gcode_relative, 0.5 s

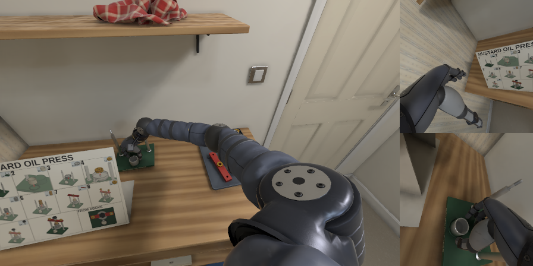R 698 -225 61, 0 0 -100, 86 50 0, 33, tips 15 14 124, 14 79 125, 6 45 64, -10 42 57, -22 41 51. L 557 253 428, 0 0 -100, -100 0 0, 96, tips 15 12 123, 21 -106 124, 4 -106 125, -13 -107 122, -28 -104 102. Base. Head -47 41. Camera 108 -61 668, 51 -55 -66, -73 -68 0

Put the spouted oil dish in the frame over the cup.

T1 G91 G1 X-81.9 Y-58.3 Z25.1 A0.2 B0.0 C6.0 S63.7
T1 M100 (thumb) -0.1 -13.2 0.1
T1 M100 (index) 0.9 14.6 0.2
T1 M100 (middle) 0.0 -0.6 6.3
T1 M100 (ring) 0.1 -0.2 3.0
T1 M100 (little) 0.8 -1.2 6.9
